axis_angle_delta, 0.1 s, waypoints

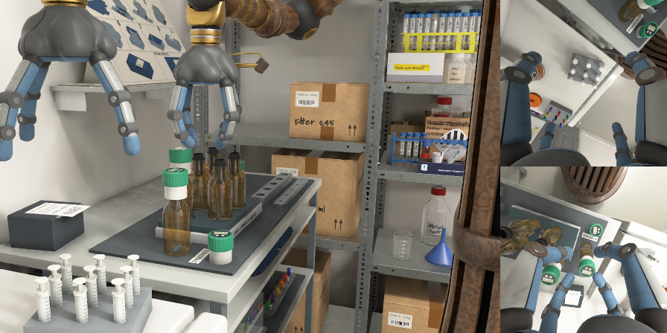R 457 146 252, 1 0 -100, 28 96 0, 62, tips 0 -41 179, 40 0 179, 0 41 179, -41 0 179. L 476 452 291, 0 0 -100, -1 -100 0, 195, tips 0 110 179, 110 0 179, 0 -110 179, -110 0 179. Base. Camera -71 910 398, 48 -85 -22, -87 -49 1

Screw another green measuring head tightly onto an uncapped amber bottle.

right position: -3.7 2.0 -3.3; rotation: 0.00 0.02 1.00 37.9; gripper: 6.1; thumb: 0.0 0.2 0.0; index: 0.0 0.0 0.0; middle: 0.1 0.0 0.1; ring: 0.1 0.0 0.0
left position: 0.0 0.0 0.0; rotation: 0.14 -0.10 0.98 0.6
base: 0.0 0.0 0.0
